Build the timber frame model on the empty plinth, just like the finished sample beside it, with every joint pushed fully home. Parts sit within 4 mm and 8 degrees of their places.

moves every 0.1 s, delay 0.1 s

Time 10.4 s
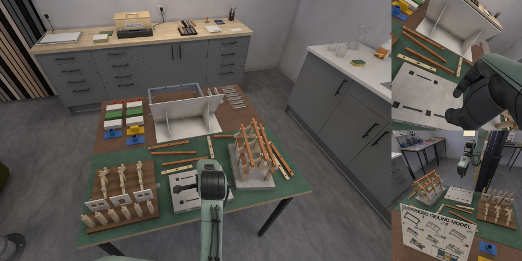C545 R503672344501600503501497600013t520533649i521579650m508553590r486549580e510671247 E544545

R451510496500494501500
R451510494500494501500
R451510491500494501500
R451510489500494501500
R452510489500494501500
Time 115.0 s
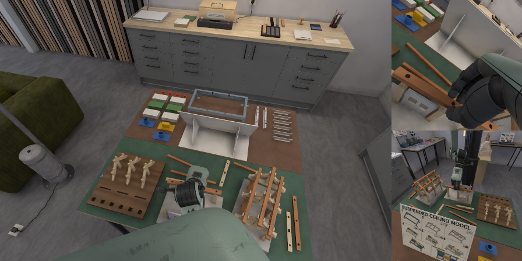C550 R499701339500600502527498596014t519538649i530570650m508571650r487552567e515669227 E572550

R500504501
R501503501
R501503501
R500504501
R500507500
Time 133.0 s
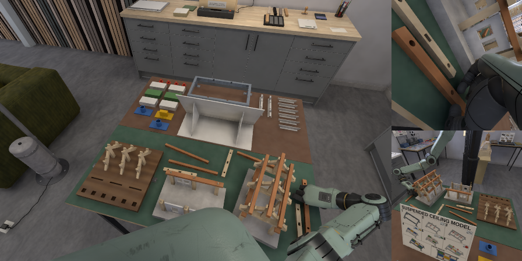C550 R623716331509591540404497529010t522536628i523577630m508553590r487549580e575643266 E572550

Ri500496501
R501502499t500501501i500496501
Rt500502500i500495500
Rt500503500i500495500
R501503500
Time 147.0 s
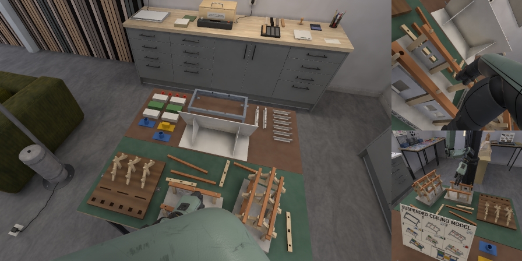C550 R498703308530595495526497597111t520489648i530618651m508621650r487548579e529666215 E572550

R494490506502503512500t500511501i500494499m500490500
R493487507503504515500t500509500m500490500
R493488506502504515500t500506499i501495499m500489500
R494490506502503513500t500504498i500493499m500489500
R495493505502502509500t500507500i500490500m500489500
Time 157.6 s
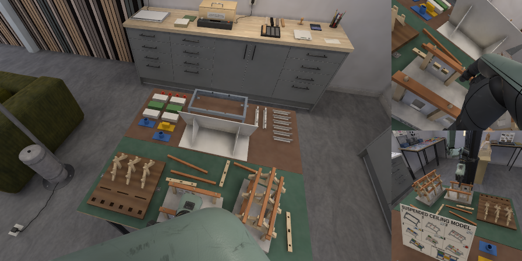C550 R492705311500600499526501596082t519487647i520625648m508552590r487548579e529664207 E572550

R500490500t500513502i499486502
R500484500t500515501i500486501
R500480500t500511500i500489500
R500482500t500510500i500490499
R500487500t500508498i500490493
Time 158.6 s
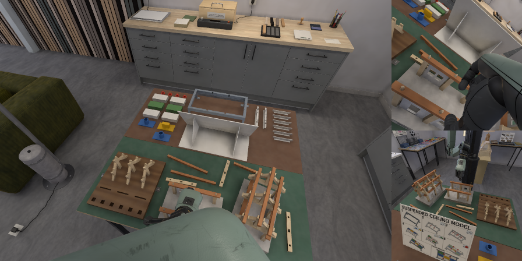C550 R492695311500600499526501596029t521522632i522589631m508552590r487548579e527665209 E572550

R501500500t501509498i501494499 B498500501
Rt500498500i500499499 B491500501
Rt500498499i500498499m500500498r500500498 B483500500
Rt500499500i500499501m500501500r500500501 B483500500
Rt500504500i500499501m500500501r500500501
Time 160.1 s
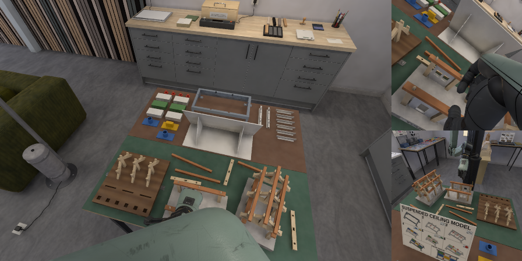C550 R492695311500600499526501596015t522532628i523581630m508552589r487548580e526665209 E572550

R509482505501497498500
R520483511501495497500
R530487516501492496500
R534489518501491495500
R535492519502491494500
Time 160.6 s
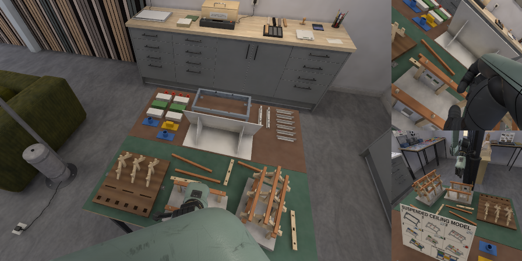C550 R503688317505600501517498599015t522532628i523581630m508552589r487548580e519666211 E572550

R535495519502491494500
R536496519502491494500
R538496519502491493500
R541496521502490493500
R544496523502489493500
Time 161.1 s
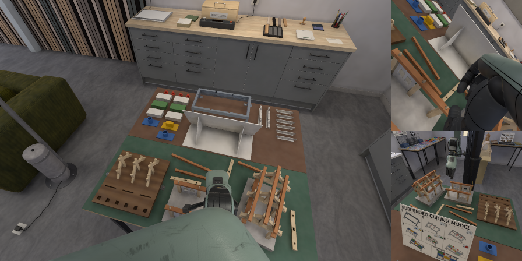C550 R527684330516598507496494600015t522532628i523581630m508552589r487548580e511668220 E572550

R546496523502488492500
R546495521502488492500
R548494516503487492500
R550494510503486491500
R550494502503486491500
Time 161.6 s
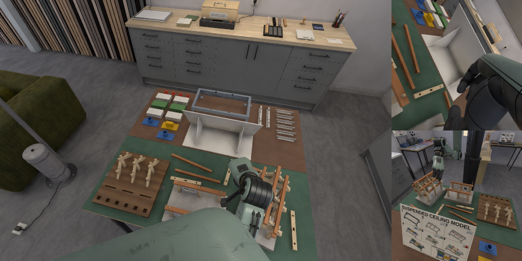C550 R551682340526595516473492596015t522532628i523581630m508552589r487548580e515669237 E572550

R550494495502486490500
R549494488502485490500
R547495482502485491500
R545495476502485491500
R543494471502486490500
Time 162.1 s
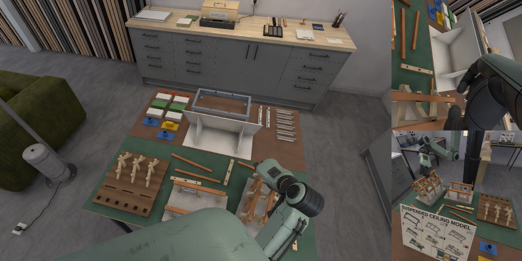C550 R578678335536589530445494583015t522532628i523581630m508552589r487548580e524668244 E572550

R541495467502486491500
R540495466501486491500
R541498467500486491500
R541502467500485492500
R537512470499485495500
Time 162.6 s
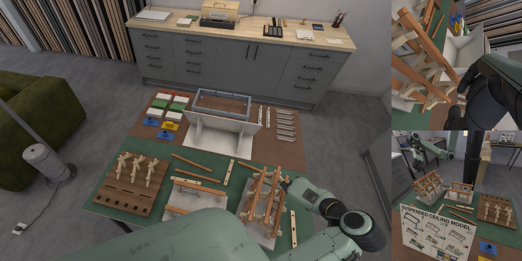C550 R602676317540580545423502564015t522532628i523581630m508552589r487548580e538666245 E572550

R531527476496484499500
R521540485494485503500
R510547494492488505500
R504550499491490506500
R501548501492491506500
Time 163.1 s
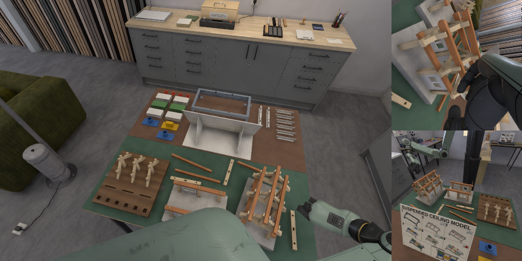C550 R613695308524584548408503540016t522532628i523581630m508552589r487548580e551661247 E572550

R501545501493491506500
R501542500493492505500
R501539500494493504500
R501537500496496503500
R500535500
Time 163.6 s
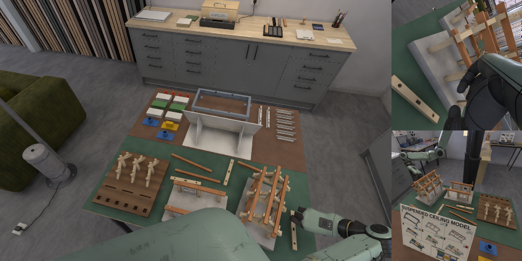C550 R613720308507591541403497525016t522532628i523581630m508552589r487548580e561656253 E572550

R499527500
R499518500
R500509500
hold
hold
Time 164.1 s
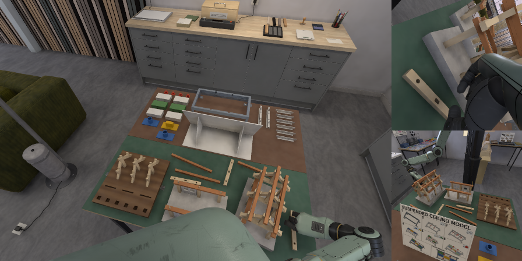C550 R613731308507591540403497525016t522532628i523581630m508552589r487548580e563655253 E572550

hold
R499507500
R498515500
R498519500
R499521500500500499500
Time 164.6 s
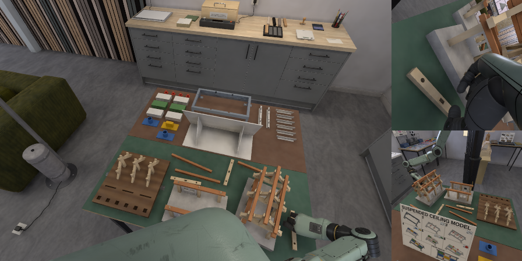C550 R613738308507591540403497525016t522532628i523581630m508552589r487548580e564654254 E572550

R500518500
R500514499
R500509499
R500507499
R500504500
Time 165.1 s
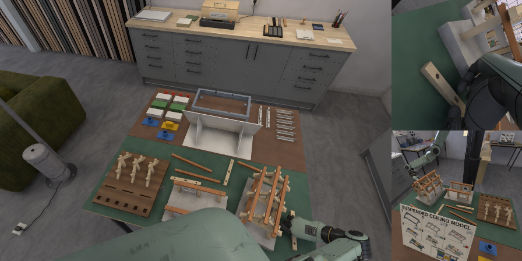C550 R613744308508591540403497525015t522532628i523581630m508552589r487548580e568651255 E572550

hold
hold
R500502500i499500501
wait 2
Rt501501501i500499501
Rt500504501i500496501
hold
Rt500504500i500495500
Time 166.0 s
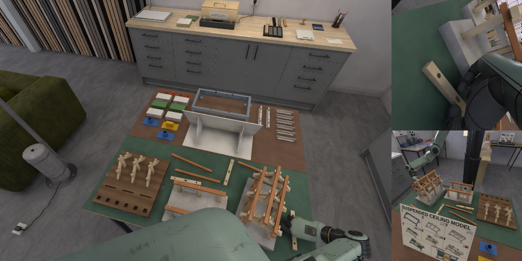C550 R613744308508591540403497525011t522535629i523579630m508552589r487548580e569651256 E572550

R500503500i501495500
Ri501495500
Rt501502500i501495500
Ri500496501
Rt501502500i500499501
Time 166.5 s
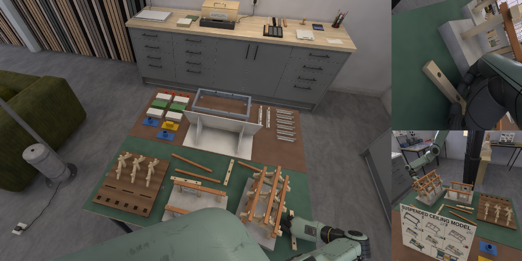C550 R613744308508591540403497525005t522538629i524573630m508552589r487548580e569651256 E572550

Rt501499500r500500499
Rt501501499i501498499m500500498r500500497
Rt501503498i501495498m500500496r500500496
R500502500r500500496
R500498500t500505499m500500496r500500496
R500493500m500500496r500500497
R500487500t500504499i500496499m500500496r500500497
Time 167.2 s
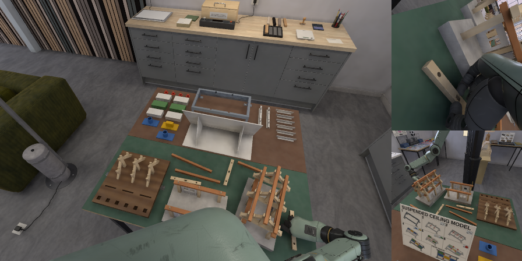C550 R613743308508591540403497525004t522539628i524572630m508553584r487548574e567652255 E572550

R500484500t500502500i500497500m500500496r500501497
R500482500m500500497
R499481500i501497499m500501498r500501498
R499485500t501503498m500501498r500501498
R500490500t501504498i501496498m500501498r500501498
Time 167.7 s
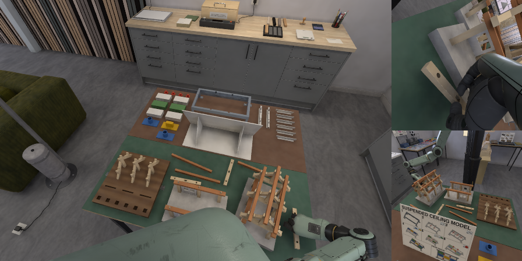C550 R613734308508591540403498525005t522539629i524572631m508553579r487550570e562655253 E572550

R500495500t501503498i500497498r500501498
Rt500501500i500498499r500501500
Rm500499502r500500502
hold
R500499500t500502499m500499502r500499502
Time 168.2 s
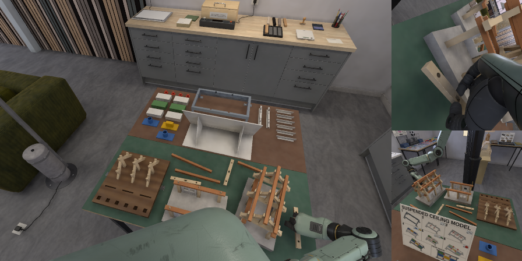C550 R613732308508591540403497525005t522538629i524572630m508553579r487551570e562655253 E572550

R500493500
R500485500
R500473500
R500463500501500500500
R500458499503503499500m500500501
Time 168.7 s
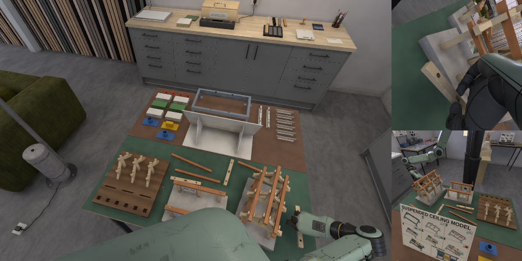C550 R613720308508591540403498525005t522538628i524572630m508553580r487550571e559657252 E572550

R499457499505506497500t500503499i500497499
R498454499507508496500i500497498m500501499r500501499
R498450499508509496500t501504498i501496498m500501497r500501498
R499447499509509495500t501505498r500501497
R499447499509509495500i501495498m500500498
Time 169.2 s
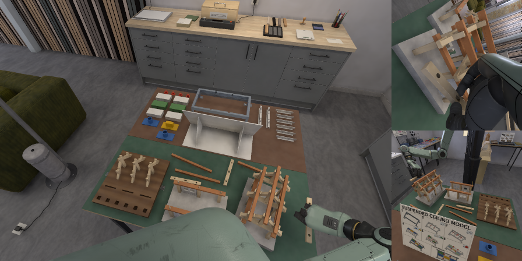C550 R613696308521585548408501538005t522538628i524571630m508554578r486551570e550662247 E572550

R498448500509509495500m500500498
R497448500509509495500t501506499
R488452502507508496500
R475459504505506498500
R462476507503502499500
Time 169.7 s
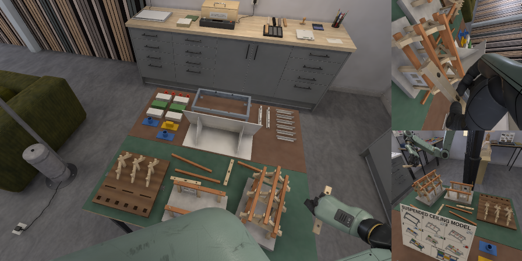C550 R609668309537575554415503553004t522539629i524571630m508554576r486551568e544664244 E572550

R454496509499497501500
R450510510496494503500
R451516510495494504500
R451517510495494504500
R451517510495493504500
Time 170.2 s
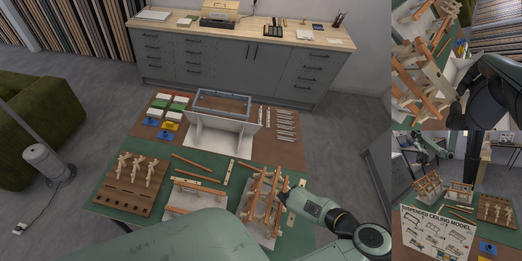C550 R583669313531579552412503548004t522539629i524571630m508554576r486551568e528668242 E572550

R450517510495493505500
R450517510495493505500
R451517510495493504500
R451517509495493504500
R451518509495494504500
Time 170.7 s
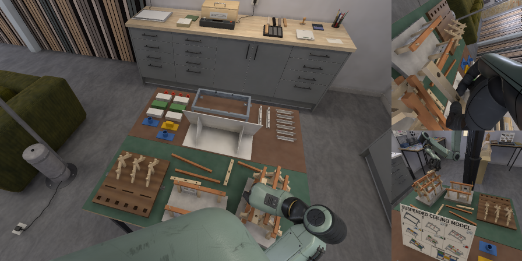C550 R555678318520586547407501536004t522539629i524571630m508554576r486551568e516669237 E572550

R451519510495494504500
R454524509495494504500
R460531508496494504500
R471536506497496503500
R483537503499497502500
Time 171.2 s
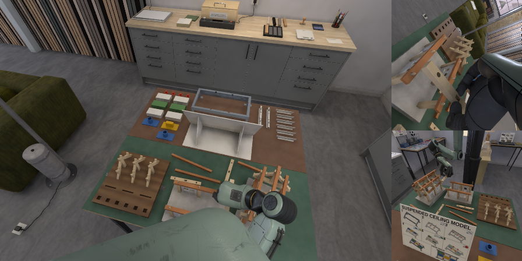C550 R530693322510591539404499526004t522539629i524571630m508554576r486551568e510669229 E572550

R492531501
R498522501
R500513500500500501500
hold
Rt500503499
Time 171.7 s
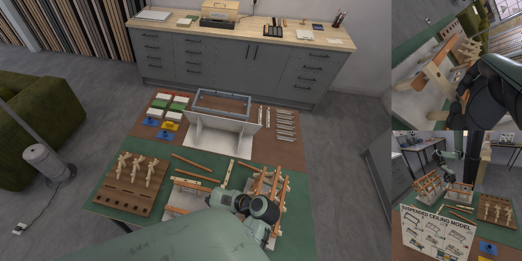C550 R526705323508592539403498524004t522539629i524571630m508554576r486551568e508669227 E572550

Rt499502499i500497498m500500502r500500501
Rm500500503r500499502
R500502500m500500503
R501505500500500499500m500500502r500499502
R500506501
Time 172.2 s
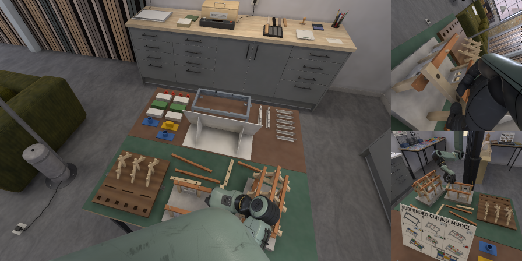C550 R527706323508592539403498525005t521538629i524572630m508553579r487550570e508669227 E572550

R498504501
R497504500
R497504500
R498504500t501502499m500499501r500500501
R500506500
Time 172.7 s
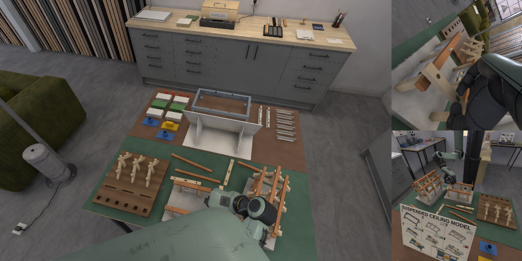C550 R526709323508592539403499524005t521538629i524572630m508553580r487550571e508669226 E572550

R501507500
R501505500
R500503500
hold
R500501500t500503499
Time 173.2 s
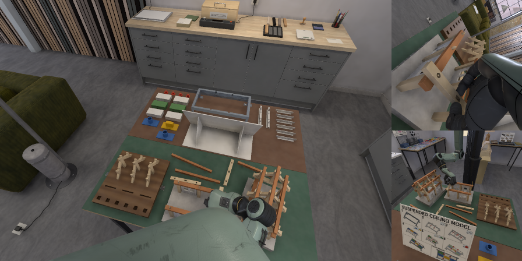C550 R526711323508592539403498524005t522538629i524571630m508552580r487550572e508669226 E572550

Rt500504499r500500499
Ri501496499m500501499r500501498
Rt500502499i500498499m500500499r500500499
Rt500499500i500499500m500499500r500500501
Ri500501500m500499501
Rt500499500
Rt501499500i500502500
Rt501498500i500502500
Rt500494500i499506500m500500501r500499501
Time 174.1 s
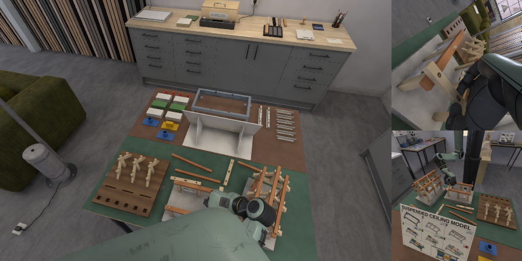C550 R526711323508592539403499524008t522536628i524574630m508552580r486550572e508669226 E572550

Rt500495500i499506500m500500505r500499504
Rt500498500i499505500m500500506r500499506
Rm500501506r500499505
R500496500m500501504r500499503
R500490500r500500502
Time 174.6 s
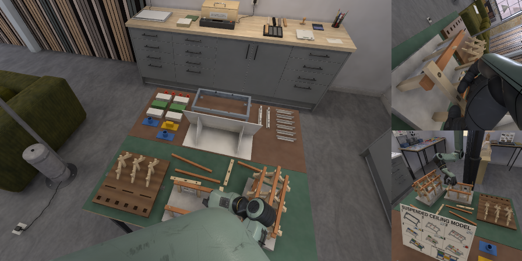C550 R526710323508592539403499524015t522532628i523580630m508553588r487548578e508669226 E572550

R500484500
R500481500m500500501r500500501
R500483500
R500488500
R500493500
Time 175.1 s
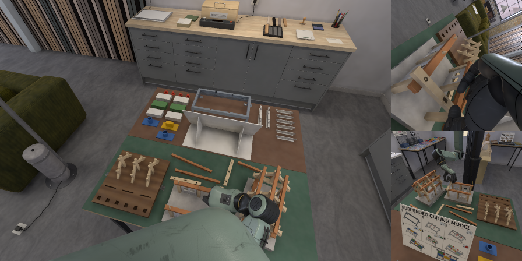C550 R526702323509592539403499525015t522532628i523581630m508553589r487548580e509669227 E572550

R500497500
hold
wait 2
Rt500499502i500502503m500500501
Rt501491512i500512514m499502516
Rt501477519i502528519m498516540
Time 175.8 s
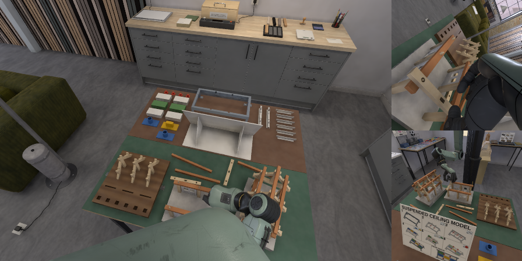C550 R526701323508592539403499524021t522529633i523585637m508552595r487548580e509669227 E572550

Rt499465516i503537513m499552554
Rt500466506i506528504m501566540
Rt497479499i506513499m502545516
Rm502525501
hold
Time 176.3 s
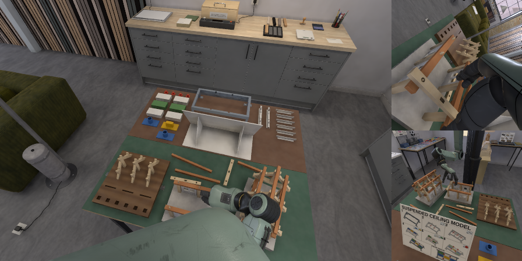C550 R526701323508592539403499524115t520487647i530623650m508622650r487548580e509669227 E572550

Ri501502499
hold
R500496501500501500500t500508502i501498500m500497500
R501487502501503500500t500512502i500496500m500494500
R502483506501507501500t500514501i500495499m500491500
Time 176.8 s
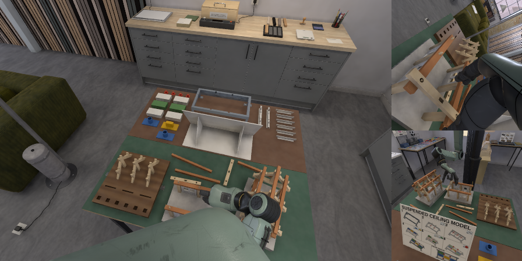C550 R526697324510592539404498528102t520497649i530614652m508621650r487548580e509669227 E572550

R503487511501512503500t500512500i500496498m500490500
R504494515501516503500t500510500m500489500
R505501516501518503500t500509500i501496499m500489500
R505505516502518503500t500510500i500493500m500490500
R505506516502517503500t500510500i500491500m500490500
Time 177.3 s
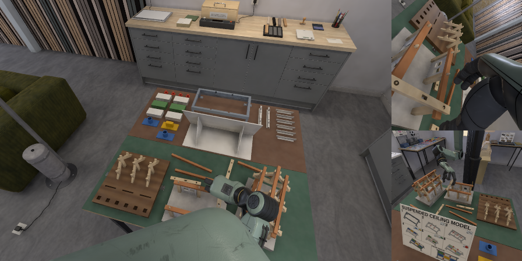C550 R528696331515592536416493554076t520512649i531608650m508605650r487548580e509669226 E572550

R505506516502517503500t500509500i500490500m500490500
R505506517502518503500t500509500i500490500m500489500
R505506517503518503500t500508500i500489500m500489500
R504506516503518503500t500508500i500489500m500489500
R504505516502518503500t500509500i500489500m500490500
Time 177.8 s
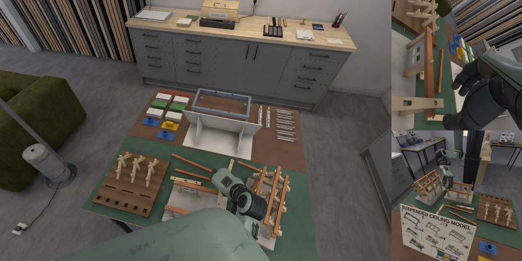C550 R531699341521592533440486578044t520526649i531590650m508587650r487548580e509669224 E572550

R505505516502518503500t500502500i500494500m500495500
R506506517502518503500t500503500i500494500m500496500
R505506517502518503500t500501499i500498499
R505506517502518503500t500506499i500497499m500496499r500500498
R505505517502518503500t500502500i500498500m500499500r500500501
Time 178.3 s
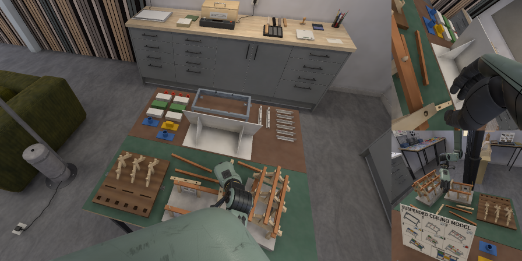C550 R535702350525593527471481594030t520532648i531581649m508580650r487548579e511669226 E572550

R505506516502517503500t500502499m500499499r500501500
R505506517502517503500t500499500m500502500r500500501
R505506517502518503500
R505506515502518503500
R504505514502518503500
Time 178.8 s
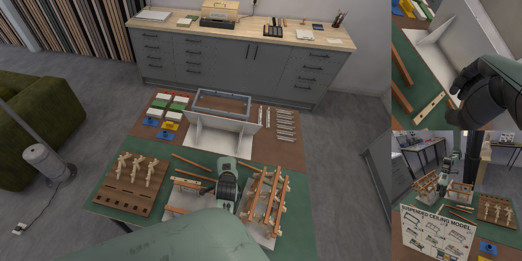C550 R537706359527594521506477597029t520532648i531580650m508581649r487548580e513669233 E572550

R504505513501518503500
R504505512501518503500
R504506511502518503500
R503505508502515502500
hold
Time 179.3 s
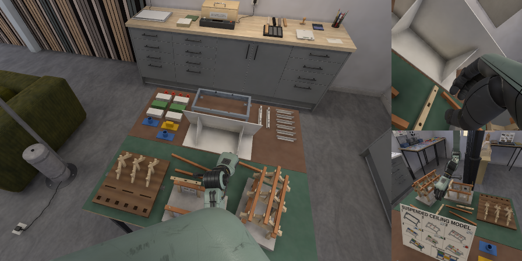C550 R539709365527595514539476589029t520532648i531580650m508581649r487548580e514669242 E572550

hold
R500500499500500500500
hold
hold
R501502503500508502500
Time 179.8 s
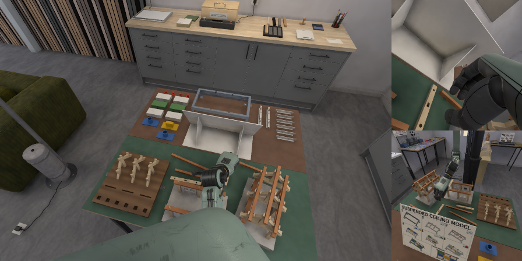C550 R540709365527595514540476588029t520532648i531580650m508581649r487548580e514669242 E572550

R502505505501515503500
R502505506501517503500
R502506504501518503500
R502505503501518504500
R502505502501518504500
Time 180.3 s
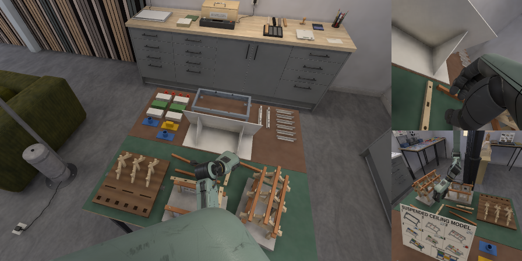C550 R541712367524597508568478570029t520532648i531580650m508581649r487548580e513668252 E572550

R502505501501518503500
R502505502501518503500
R502505502501517503500
R502506502501517503500
R502506502501518504500
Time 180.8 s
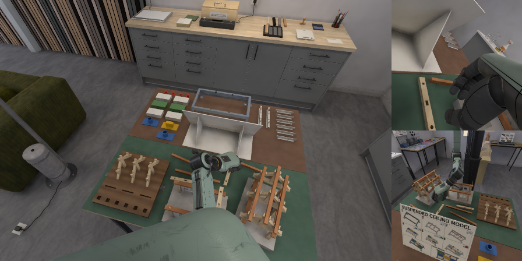C550 R542715368519598503589481542029t520532648i531580650m508581649r487548580e511665263 E572550

R502505502501518504500
R502505502501518503500
R502505502501517503500
R502505501500517504500
R503505501500518504500
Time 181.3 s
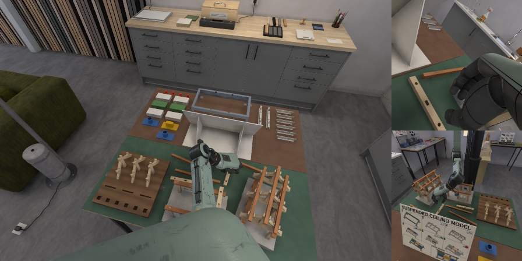C550 R543719368512599499599488506029t520532648i531580650m508581649r487548580e511661276 E572550

R503505502501518503500
R503506502501518503500
R502506501501517504500
R502505501501517504500
R502506501501515503500
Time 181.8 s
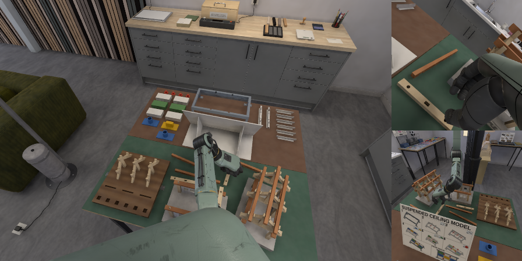C550 R544722369506600499597494475029t520532648i531580650m508581649r487548580e512654288 E572550

R502508501501512503500
R502509500500509502500
R501508500500505501500
R500505500
hold
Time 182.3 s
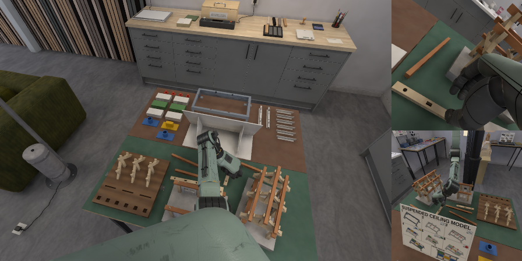C550 R544726369503600499592497461029t520532648i531580650m508581649r487548580e513650294 E572550

hold
hold
R500508500
R499515500
R499520499
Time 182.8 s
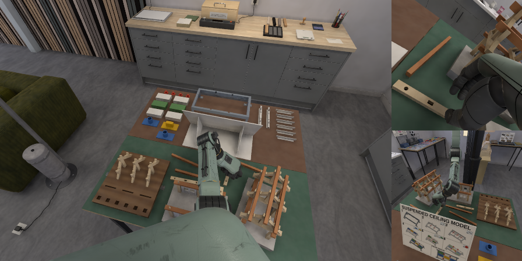C550 R544729370503600499592497461029t520532648i531580650m508581649r487548580e513650295 E572550

R500521498
R500518499
R500513500
R500510499
R500506500
